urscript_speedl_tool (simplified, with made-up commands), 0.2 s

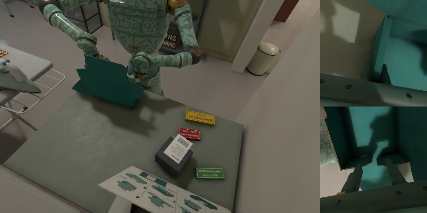R -284 663 697, 8 100 -3, -23 -1 -97, 51. L -78 730 619, -11 92 -38, -95 1 31, 10. Base. Camera 1532, 5 79 61, 100 -6 0

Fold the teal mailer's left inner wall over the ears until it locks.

right: speedl(in_tool([0.000, 0.000, 0.000, 0.00, 0.00, 0.00]), a=5)
right: rq_move(136)
left: speedl(in_tool([0.000, 0.000, 0.000, 0.00, 0.00, 0.00]), a=5)
left: rq_move(236)
set_base([-0.002, 0.000, 0.00])
